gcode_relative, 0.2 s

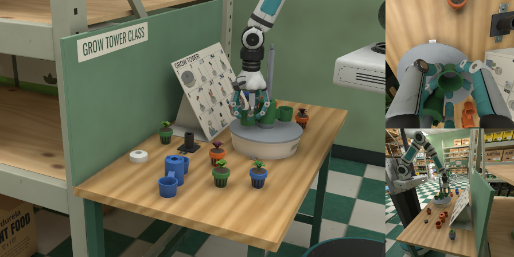R 431 226 127, 0 0 -100, 66 -75 0, 49, tips 0 -32 147, 30 -9 147, 19 27 147, -20 26 147, -30 -9 147. Base. Camera -341 1500 655, 58 -73 -37, -78 -62 2

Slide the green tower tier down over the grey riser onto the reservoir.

G91 G1 X0.0 Y0.0 Z0.0 A0.0 B0.0 C0.0 S50.5
M100 (thumb) 0.0 -2.4 -0.4
M100 (index) 2.4 -1.1 -0.6
M100 (middle) 1.7 2.0 -0.7
M100 (ring) -1.8 1.9 -0.6
M100 (little) -2.4 -1.1 -0.6
